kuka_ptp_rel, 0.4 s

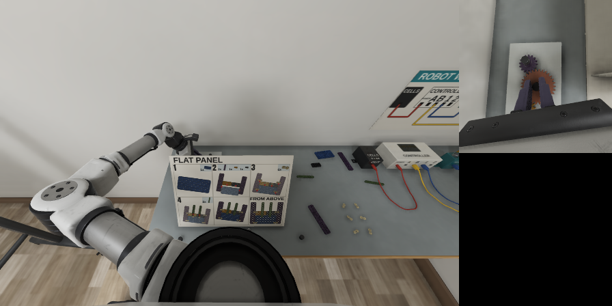R joints -72 89 106 89 61 60 71, 752 150 64, 13 -49 -86, -97 -24 -1, 15. Torso joints 677. Base. Camera 248 0 685, 65 0 -76, 0 -100 0

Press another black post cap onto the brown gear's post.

PTP_REL {A1 0.16, A2 -0.01, A3 0.08, A4 -0.14, A5 0.07, A6 0.03, A7 -0.07}
GRIP(29.7)
